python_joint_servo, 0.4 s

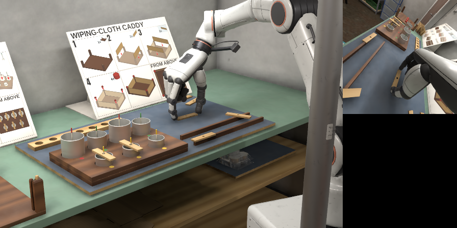R joints -5 32 77 6 99 -141, 619 177 834, 0 0 -100, -30 95 0, 49, tips 22 18 176, 21 114 178, 9 62 106, -14 57 94, -30 56 85. Torso joints 322. Base. Camera -908 773 1413, 89 -32 -34, -34 -94 -1
arm.servo_j([-0.092, 0.557, 1.342, 0.104, 1.725, -2.463])
arm.gripper.move(0.049)
arm.move_thumb(0.022, 0.018, 0.176)
arm.move_index(0.021, 0.114, 0.178)
arm.move_middle(0.009, 0.062, 0.106)
arm.move_ring(-0.014, 0.057, 0.094)
arm.move_little(-0.030, 0.056, 0.085)
torso.move(0.322)
base.move(0.000, 0.000, 0.000)

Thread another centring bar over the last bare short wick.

arm.servo_j([-0.091, 0.558, 1.340, 0.103, 1.726, -2.463])
arm.gripper.move(0.040)
arm.move_thumb(0.022, 0.024, 0.176)
arm.move_index(0.021, 0.109, 0.178)
